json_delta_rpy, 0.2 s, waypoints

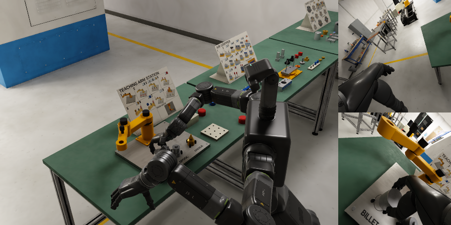R 490 -120 104, 0 0 -100, 94 -34 0, 48, tips 15 16 124, 24 79 125, 6 80 125, -10 43 56, -22 42 51. L 402 478 382, 0 0 -100, -100 1 0, 96, tips 15 12 123, 21 -106 124, 4 -106 125, -13 -107 122, -28 -104 102. Base. Camera 83 1227 1234, 21 -82 -53, -97 -23 -3

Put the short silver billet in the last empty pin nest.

{"right": {"position": {"x": -0.3, "y": 3.3, "z": -0.4}, "grip": 0.35, "thumb": {"thumb_x": 2.2, "thumb_y": 29.5, "thumb_z": -7.2}, "index": {"index_x": -1.2, "index_y": -14.8, "index_z": -2.7}, "middle": {"middle_x": -0.1, "middle_y": -14.9, "middle_z": -4.0}, "ring": {"ring_x": -0.1, "ring_y": 0.2, "ring_z": -0.3}, "little": {"little_x": 0.4, "little_y": 0.0, "little_z": 0.0}}, "left": {"position": {"x": -0.1, "y": 0.0, "z": 0.0}}, "base": {"forward": 0.1, "left": -0.2, "turn_left": 0.0}}
